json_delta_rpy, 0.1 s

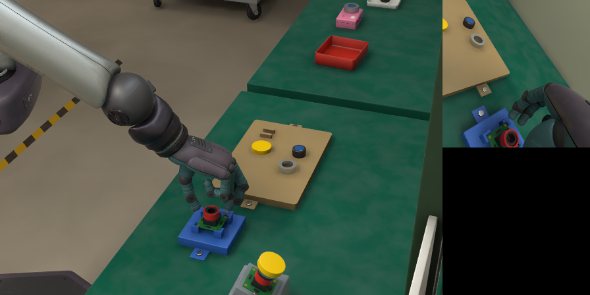R 481 -296 864, 2 -2 -100, 100 10 2, 37, tips 15 21 124, 24 73 125, 6 73 125, -10 40 66, -22 39 59. Camera 471 -1248 1577, 2 84 -54, 100 -5 -3

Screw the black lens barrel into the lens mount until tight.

{"arm": {"position": {"x": 5.9, "y": 7.0, "z": 1.9}, "rotation": {"roll": 0.0, "pitch": 0.0, "yaw": 3.9}}}
